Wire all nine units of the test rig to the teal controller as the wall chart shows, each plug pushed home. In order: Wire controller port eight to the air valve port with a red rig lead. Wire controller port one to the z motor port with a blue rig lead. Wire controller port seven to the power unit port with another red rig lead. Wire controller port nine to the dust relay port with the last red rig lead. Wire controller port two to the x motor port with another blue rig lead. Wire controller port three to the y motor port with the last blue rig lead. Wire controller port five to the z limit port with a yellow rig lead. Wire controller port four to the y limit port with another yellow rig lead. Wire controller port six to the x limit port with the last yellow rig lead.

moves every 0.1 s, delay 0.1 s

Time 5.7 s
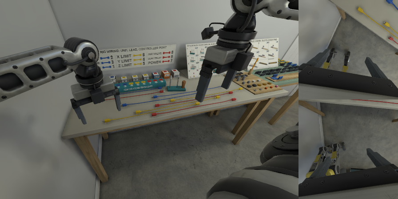C538 R548552323500600501584500554110e611509290 L460579327500600500584500554110e420530267 E468538

hold
E510503
E535511
E567522
E594530
E603533
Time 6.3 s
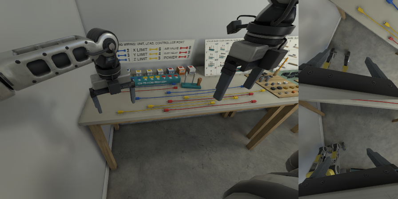C541 R564551315500600501592500538110e620507270 L478578333500600500592500539110e428529281 E478541

E592529
E562520
hold
hold
hold
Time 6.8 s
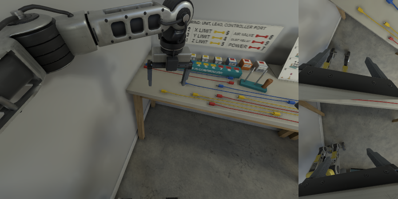C548 R591549286500600501600500501110e627505225 L518576336500600500600500501110e453526306 E500548

hold
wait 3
B497500493
B490500479
B482501462
R501499497 L502499498 B475501448
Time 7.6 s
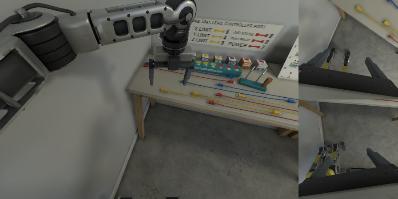C548 R591549286500600500600500500110e627505223 L519576336500600500600500501110e453526306 E500548

B470501439
R501500499 B468502434
B469502434
B471502438
B476501448
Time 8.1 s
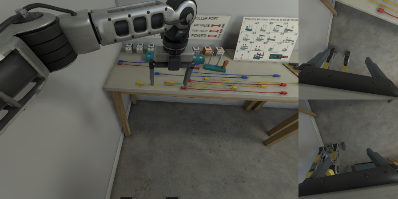C548 R592549286500600501600500500110e626505224 L519576336500600500600500501110e453526307 E500548

B482501462
R499500501 B490501479
B499500492
R499500502 L498501501 B508500494
R500501502 B516500487
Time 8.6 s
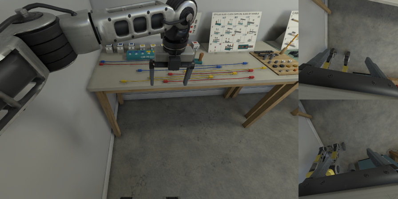C548 R592548286500600501600500500110e627505224 L519575336500600500600500501110e454526307 E500548

B524499478
L501500500 B532499471
B540499464
B547498457
L501500501 B553497451
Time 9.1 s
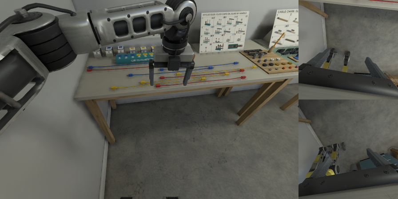C548 R591549286500600501600500500110e627505224 L519576336500600500600500501110e453526307 E500548

B557497446
R501500500 B562497443
B566497440
B568496437
R501501500 B569495436
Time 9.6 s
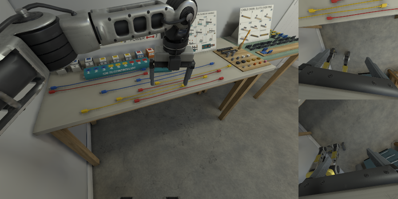C548 R592548286500600501600500500110e627505223 L519575336500600500600500501110e454526307 E500548

B570496436
B569496437
B567496438
B564496440
B560497444
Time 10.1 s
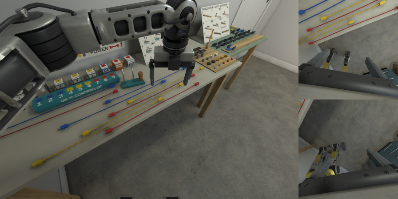C548 R592549285500600501600500500110e627505223 L519576336500600500600500501110e454526307 E500548

B556497449
B550498454
R500500500 B543499460
B536499467
B529499474
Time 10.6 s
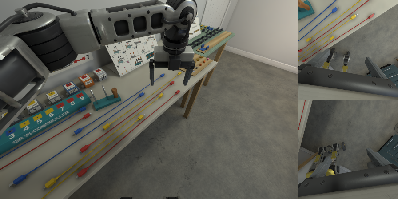C548 R591549286500600500600500500110e626505223 L519576336500600500600500501110e453526306 E500548

L499500500 B521500481
B512500489
R499499499
B500500505
R500500500 B501500514
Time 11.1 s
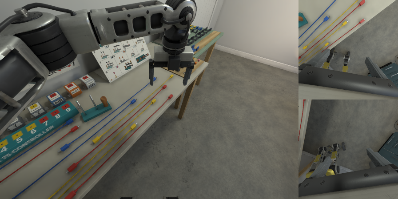C548 R591549286500600501600500500110e626505224 L519576336500600500600500501110e453526306 E500548

B504500522
L499501501 B505500530
B506500538
R499500500 B507500545
L499500500 B508501551
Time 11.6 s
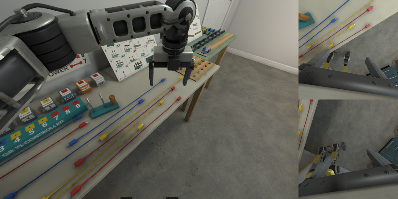C548 R591549286500600501600500500110e626505224 L519576336500600500600500501110e453526307 E500548

B509501558
B509501564
B510500569
B511500573
R500500501 B511501576
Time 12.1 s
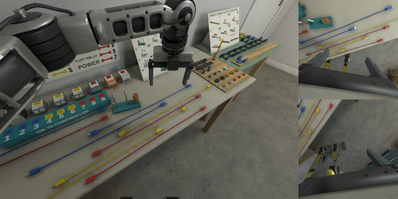C548 R591549286500600500600500500110e627505224 L519576336500600500600500501110e453526307 E500548

L499500500 B511501579
B512501581
B512501582
B512501582
B512501581
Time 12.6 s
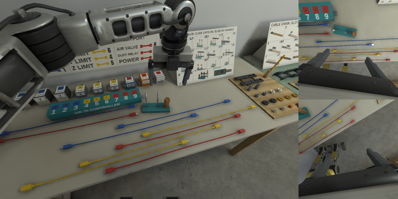C548 R591549286500600500600500500110e626505224 L518576336500600500600500501110e452526307 E500548

B512501579
B511501577
B510501574
B510500569
B510500564
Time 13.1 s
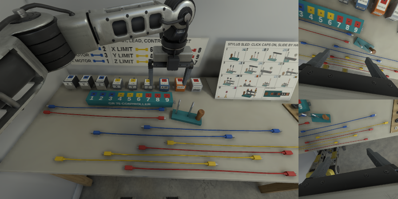C548 R591549286500600500600500500110e627505228 L518576336500600500600500501110e450526306 E500548

L501500500 B509500558
B507501552
B506501546
B506500539
L501500500 B505500531
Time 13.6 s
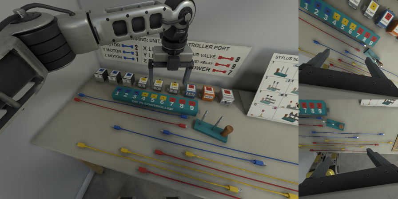C548 R591549286500600500600500500110e627505224 L519576336500600500600500501110e453526307 E500548

R501500499 B503500522
B502500514
L501499499
L501500500
hold
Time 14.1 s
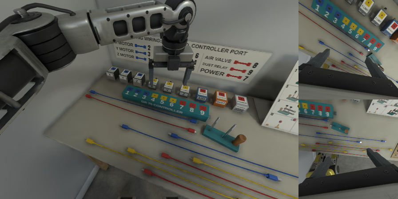C548 R591549286500600501600500500110e627505224 L519576336500600500600500501110e453526307 E500548

hold
R500500500
hold
hold
R500502500 L500502500
R500508500e500508500 L500508500e500508500
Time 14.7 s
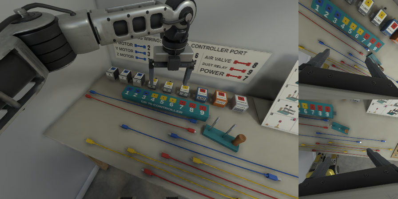C548 R591549286500600501600500500110e627505224 L519576336500600500600500501110e453526307 E500548

R500516500e500516500 L500516500e500516500
R500520500e500520500 L500520500e500520500
R500518500e500519500 L500518500e500519500
R500512500e500514500 L500512500e500513500
hold
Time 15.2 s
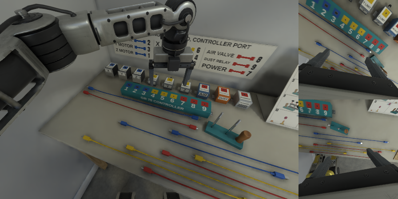C548 R591549286500600501600500500110e627504224 L519576336500600500600500501110e453526307 E500548

hold
hold
hold
hold
R493500505504499504460 L498503498497497497460
R484499512508498509460 L497505497493494493460
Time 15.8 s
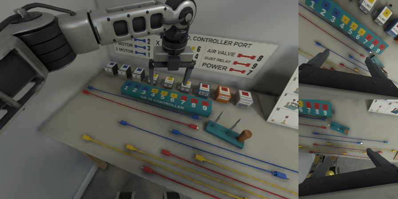C548 R591549286499600501600501501105e627505224 L519576336500600500600500501110e453526307 E500548

R471498521514496515460 L495507496489489487460
R461495528519495521460 L495507495485484482500
R450486532522494526475 L495504498483479479500
R442476532524493530500 L498499501482475477460
R438464528523493533500 L499493507482472477460
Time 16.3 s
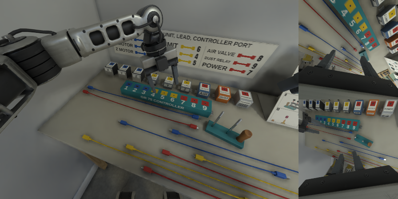C548 R571544299462588530593534515027e630516226 L517578334534592480591474533068e440536307 E500548

R438454523521493534500 L500489513483471478460
R441447516518494535500 L499486521485470478489
R445443509515494536500 L496484527486468479500
R450438502511493537500 L492483533486467481500
R455434498507492537500 L488483538487467482500
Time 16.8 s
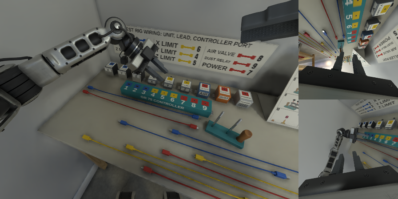C548 R537514308414528544547576545027e632530240 L515570346579561493535464586028e421550300 E500548

R460432496501492538500 L483485543488466482500
R465435495497492538500 L478487544489467484500
R474450495494493531500 L478491536491473488500
R484466498492495522500 L481494527493479491500
R489473501491496518500 L483497523494482493500
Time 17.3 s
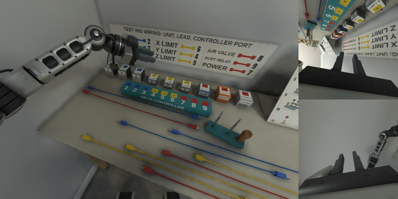C548 R521485306408476533491591541027e626537262 L504564367586540530476480595028e412554295 E500548

R489475502491496517500 L482497522495483494500
R489482500493495513500e500469499 L484498518496486495500e493498497
R494490500494497509500e502467491 L488499512497490496500e494498497
R499493505494500507500e501474491 L491500509498492497500e495496498
R498494505494499506500e499480496 L491500509498493498500
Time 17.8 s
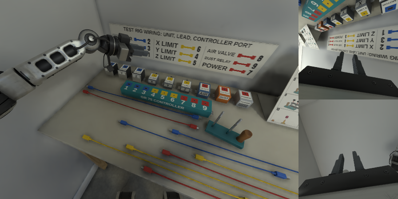C548 R517477306413461531470591529027e626525263 L497563375581536546454490588028e409553293 E500548

R496495505494499505500e497486501 L490500509498493498500
R496495505494499505500e497488502 L490500509498493498500
R497494504494499505500e497489502 L490499509498493498500
R497494504494499506500 L490499510498492497500
R496494504494499506500 L490501509498492497500
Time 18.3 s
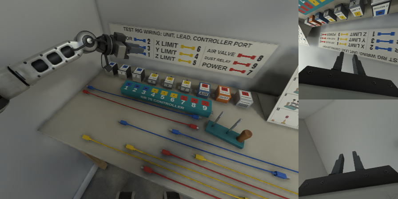C548 R515473309417456534460590518027e624517263 L492563380576534556442495582028e406551292 E500548

R496494505494498506500 L489501510497492497500
R493495512487498510500 L477502516495485496500
R489496521478498514500 L463506524493476494500e492497495
R485499528473498516500 L453507526491471492500e494506494
R485508536469500516500 L446511525489467492500
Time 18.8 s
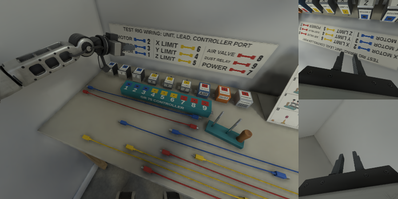C548 R510470318426451546440579488027e618508270 L476565390555535575418510556028e403550290 E500548

R487519542466503516500 L440513522489464492500
R489529544464506515500 L437516515489462493500
R492538545463509515500 L436521507488460494500
R496546544463512514500 L438526498488460496500e505511499
R501554541463514513500 L441531490488460497500e506508500
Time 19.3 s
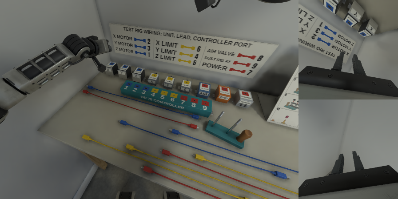C548 R504484339443471577420543458027e607502280 L446573396507547588404526494028e404557288 E500548

R507558537465517512500 L447536481487460499500e507504503
R513562532466520512500 L454541472487461501500e506495507
R518565526468523512500 L463544464487462503500e507489510
R523567519470526511500 L471545459487463505500e512489512
R528569511473529510500 L483542458488468506500e518493515
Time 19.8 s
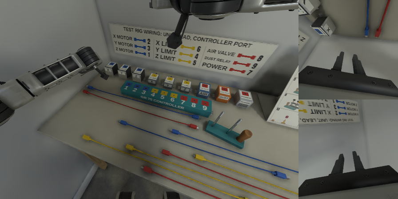C548 R511518357478518596403498478027e595502291 L421594383451564559433516427028e406557290 E500548

R532568504475531510500e481513516 L492535463490474506500e520495514
R534567497478533509500 L497525472493481505500e518497511
R534565491480535508500e481516514 L500515482495488504500e514497508
R534563484482537506500e483518513 L501508491
R533560478485538505500e483524513
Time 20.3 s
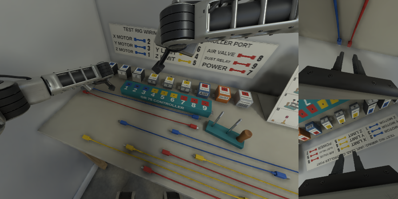C548 R528554356526558577411484542027e584510299 L417608368428564529463501407028e415555296 E500548

R530558473488538504500e481519511
R527555469490539502500e477506508
R522551465491540501500e472500507
R517548462493541500500e474512508
R512547460495541498500e476522508
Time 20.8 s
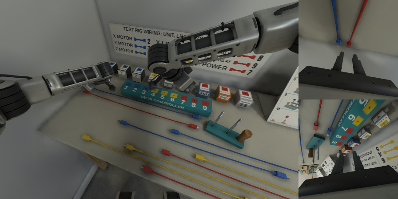C548 R544587338566571523472495596027e570519306 L417608368429564528463500407028e415555296 E500548

R506545460496539496500e477528507
R499539464497536495500e480532505
R496533469498530495500
R496524477498521496500
R497514486499513497500
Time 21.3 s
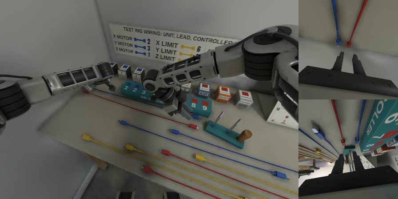C548 R545606320572566479528500596027e562532308 L417609368429564528463500407028e415555296 E500548

R498506494500507499500
hold
hold
L500493500
L500484500e496485503
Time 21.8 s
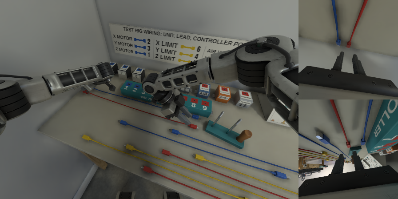C548 R544609318571564472537500593027e561536308 L417608368429564528463500407028e415555296 E500548

R500500500 L500472500e493474504
L500461500e492470504
L500451500e492465503
L500445500e493466501
L500448500e496471501
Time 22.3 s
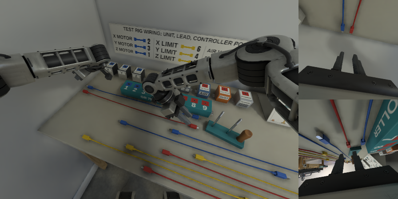C548 R544608318571564472537500593027e561536308 L418588368429564529463500407028e411541298 E500548

L499457500
Re500499500 L499469500e499481500
L500479500e500483500
L500490500e501488500
Le501495500
